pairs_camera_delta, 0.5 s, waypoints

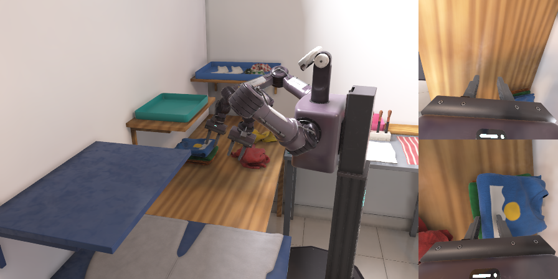R 9 21 1913, -30 92 27, -91 -36 21, 36. L 112 68 1568, -30 84 46, -91 -40 12, 40. Base. Camera 1624, -3 -92 -39

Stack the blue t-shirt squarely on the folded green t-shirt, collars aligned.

R: position x=+3 y=+12 z=+1 | base forward=+0 left=+0 turn_left=+0.0
